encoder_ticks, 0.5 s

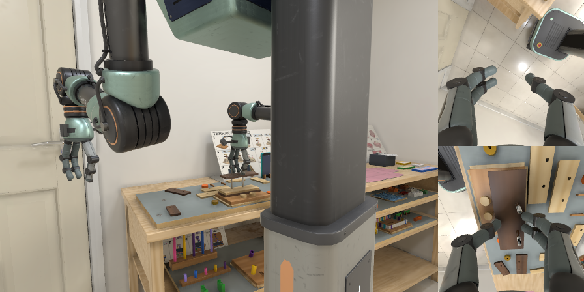R joints -6 27 104 26 -96 22, 389 -362 126, 1 -1 -100, 96 -27 1, 34, tips 0 -26 145, 12 26 147, -12 26 146. L joints 6 -9 108 -10 -114 13, 436 199 191, 0 0 -100, -96 -27 0, 48, tips 0 33 146, 12 -32 146, -12 -32 146. Torso joints 870. Base. Camera -287 390 326, 72 -68 -10, -69 -72 -2
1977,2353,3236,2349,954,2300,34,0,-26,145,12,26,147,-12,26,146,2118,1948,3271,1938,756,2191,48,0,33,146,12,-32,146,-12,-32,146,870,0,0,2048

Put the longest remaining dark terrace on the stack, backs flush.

1983,2303,3133,2298,1038,2250,19,0,-7,138,12,10,142,-12,10,141,2118,1948,3271,1938,756,2191,49,0,33,145,12,-32,146,-12,-32,146,870,0,0,2048
